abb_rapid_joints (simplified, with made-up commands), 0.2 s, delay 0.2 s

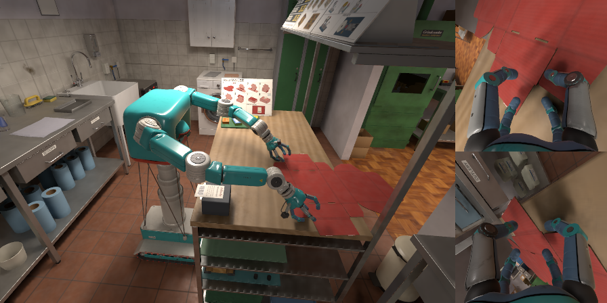R joints 71 51 -59 42 69 -41 -92, 758 -470 38, 73 -9 -68, -12 96 -25, 60, tips 0 -37 123, 37 0 123, 0 37 123, -36 0 123. L joints 90 4 -73 36 -127 50 -42, 706 -55 35, 69 -17 -70, -24 -97 0, 60, tips 0 37 123, 36 0 123, 0 -37 123, -35 0 123. Torso joints 374. Base. Camera 479 -1111 688, -7 85 -52, 100 10 3
T_ROB_R: MoveAbsJ [71.1,50.7,-59.0,42.5,68.8,-41.4,-92.2], v10, fine, tool0;
T_ROB_R: g_MoveTo 59.7;
T_ROB_R: Set_thumb [0.0,-36.6,122.8];
T_ROB_R: Set_index [36.7,0.0,123.0];
T_ROB_R: Set_middle [0.0,36.6,123.0];
T_ROB_R: Set_ring [-36.5,0.0,123.2];
T_ROB_L: MoveAbsJ [90.1,3.9,-73.0,36.3,-126.9,50.2,-41.7], v10, fine, tool0;
T_ROB_L: g_MoveTo 59.7;
T_ROB_L: Set_thumb [0.0,36.5,123.1];
T_ROB_L: Set_index [36.4,0.0,123.2];
T_ROB_L: Set_middle [0.0,-36.5,123.3];
T_ROB_L: Set_ring [-35.0,0.0,123.1];
Set_torso [373.8];
Set_base [0.0,0.0,0.0];

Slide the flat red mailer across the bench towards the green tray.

T_ROB_R: MoveAbsJ [71.9,51.9,-63.4,47.5,66.9,-41.2,-84.9], v100, fine, tool0;
T_ROB_R: g_MoveTo 60.2;
T_ROB_R: Set_thumb [0.0,-36.8,122.9];
T_ROB_R: Set_index [37.0,0.0,123.1];
T_ROB_R: Set_middle [0.0,36.9,123.1];
T_ROB_R: Set_ring [-36.4,0.0,123.3];
T_ROB_L: MoveAbsJ [91.7,-2.6,-71.5,24.7,-124.1,47.3,-47.8], v300, fine, tool0;
T_ROB_L: g_MoveTo 60.1;
T_ROB_L: Set_thumb [0.0,36.3,123.4];
T_ROB_L: Set_index [36.8,0.0,123.2];
T_ROB_L: Set_middle [0.0,-36.9,123.4];
T_ROB_L: Set_ring [-37.6,0.0,122.8];
Set_torso [372.9];
